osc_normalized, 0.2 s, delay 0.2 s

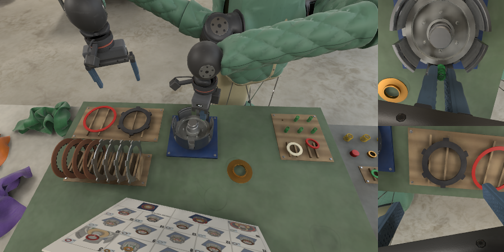R 326 -667 231, 0 0 -100, 0 -100 0, 110. L 470 -419 141, 0 0 -100, -86 51 1, 11. Camera 838 -536 629, -56 10 -82, 24 97 -5

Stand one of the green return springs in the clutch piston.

[-0.002, 0.002, 0.002, 0.000, 0.000, 0.000, -1.00, -0.003, 0.000, -0.001, 0.000, 0.000, 0.000, 1.00]
